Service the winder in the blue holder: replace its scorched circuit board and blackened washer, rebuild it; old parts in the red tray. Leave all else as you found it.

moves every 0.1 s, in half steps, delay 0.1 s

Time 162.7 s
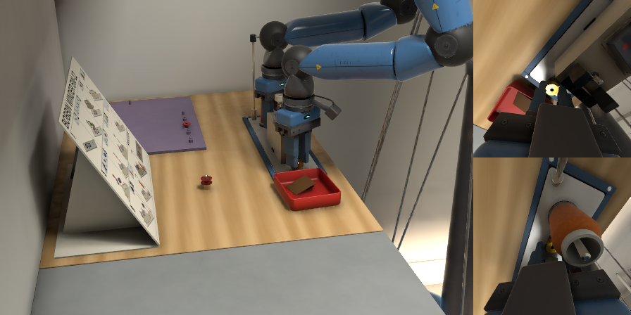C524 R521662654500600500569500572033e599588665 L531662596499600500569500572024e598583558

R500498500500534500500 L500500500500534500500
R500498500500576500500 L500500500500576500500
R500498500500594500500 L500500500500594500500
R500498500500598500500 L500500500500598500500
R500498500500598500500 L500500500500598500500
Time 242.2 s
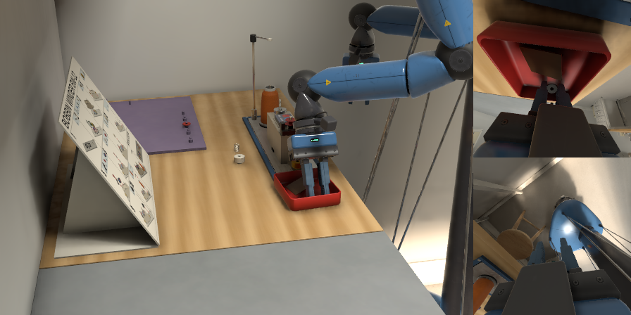C524 R580659684500600500598500481033e654594656 L538666559508587451599500516021e605591561

hold
L500498500500500500510
L501498502500500500509
L501496502
hold
L499494503
L499492503
L498488508
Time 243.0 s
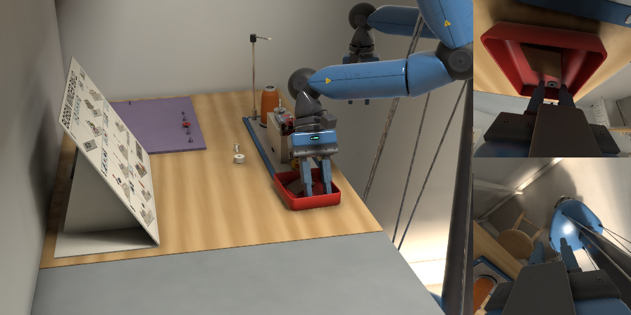C524 R580659684500600500598500481033e654594656 L538665560508587451599500516030e605591560

L499482514
L497472518
L497466518
L497462518
L497462515
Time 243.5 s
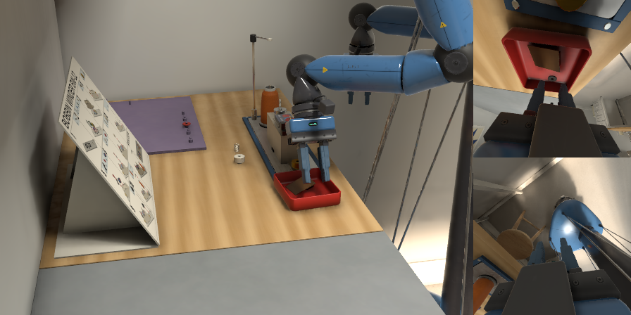C524 R580659684500600500598500481033e654594656 L538658564508587451599500516030e603591557

L499476510
L499492503
hold
hold
L481498516503500501503
L460496535508500502500
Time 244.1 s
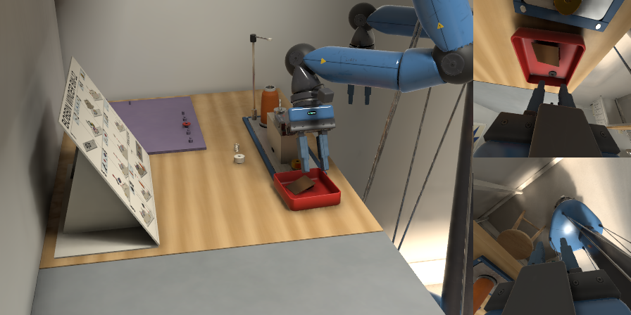C524 R580659684500600500598500481033e654594656 L537653566508587451599500516030e602592556

L441494553511500503500
L424492565514500504500
L419490571515500503500
L418492573515500503500
L422492576515500503500
